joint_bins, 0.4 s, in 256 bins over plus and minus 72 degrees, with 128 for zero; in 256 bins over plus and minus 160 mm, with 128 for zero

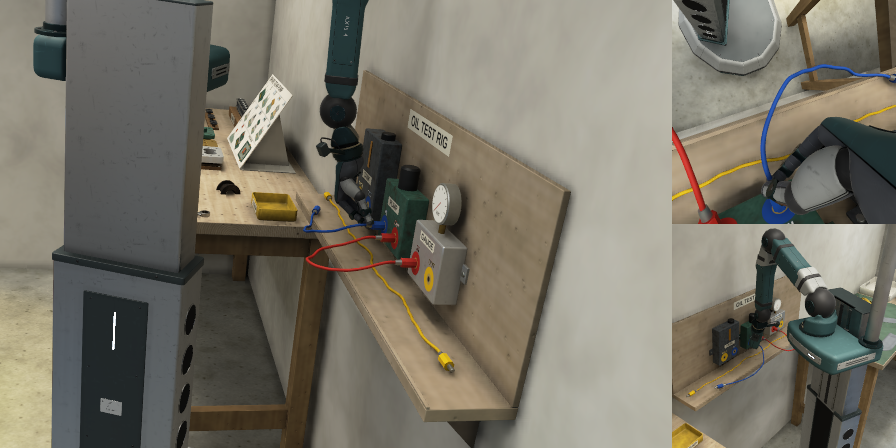R joints 83 56 122 -19 -133, 80 -442 92, -36 -71 -60, 55 36 -75, 0, tips 21 39 124, 16 56 126, 6 45 63. Torso joints 938. Base. Camera -1409 -560 584, 94 12 -32, 17 -98 13

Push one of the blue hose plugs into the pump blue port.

129 128 130 126 127 0 128 128 128 128 128 128 128 128 128 128 128 128 128
